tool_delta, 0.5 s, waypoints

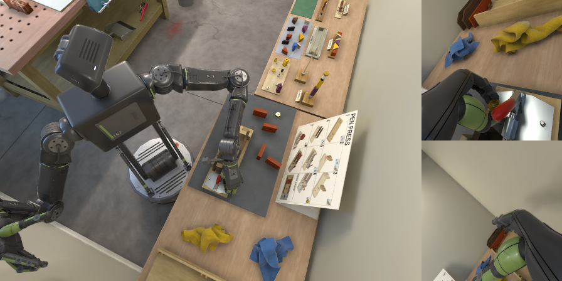R -449 607 -9, 99 9 13, 14 -5 -99, 96, tips 15 -12 123, 21 106 124, 4 106 125, -13 107 122, -28 104 102. L 52 980 205, -13 99 -4, -35 0 94, 17, tips 17 -31 124, 23 -63 125, 6 -63 124, -9 -40 64, -21 -39 57. Base. Camera 1030, -2 92 40, 100 2 0

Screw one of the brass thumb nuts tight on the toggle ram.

R500500501 L499499499490501576484t498474490i499514495m500511497r500500495l500500497 B500500500
